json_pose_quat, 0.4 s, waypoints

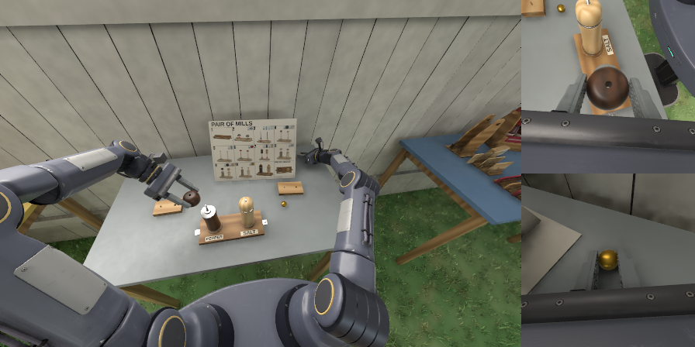R 788 -369 17, 75 44 -50, 50 -87 0, 23. L 421 165 218, -23 -67 -71, -95 32 0, 53. Base. Camera 52 -13 697, 67 -11 -73, -15 -99 0
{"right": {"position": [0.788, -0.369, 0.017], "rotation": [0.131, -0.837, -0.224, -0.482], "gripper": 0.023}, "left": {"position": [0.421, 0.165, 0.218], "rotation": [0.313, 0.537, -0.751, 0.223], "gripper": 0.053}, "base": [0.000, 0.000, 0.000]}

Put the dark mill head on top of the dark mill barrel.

{"right": {"gripper": 0.000}, "left": {"position": [0.409, 0.128, 0.212], "gripper": 0.043}}
